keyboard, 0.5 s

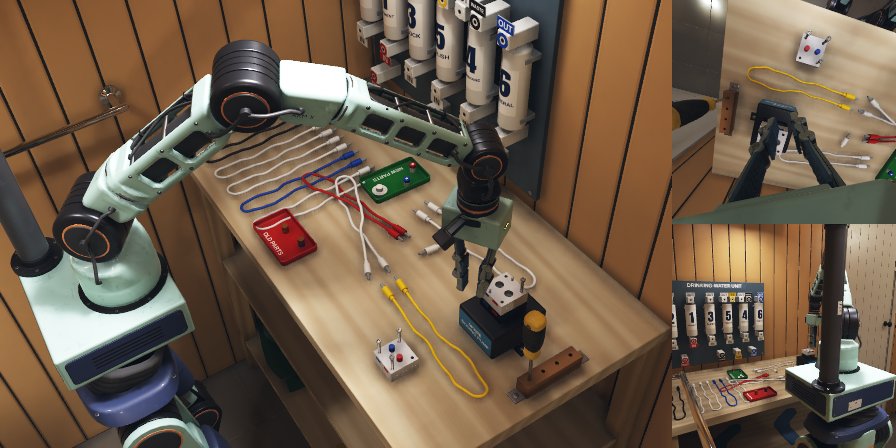R 139 1027 879, -1 100 0, -87 -1 49, 23. Base. Camera 2037, -6 70 71, 100 9 0

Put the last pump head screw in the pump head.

> d79 r22 w13
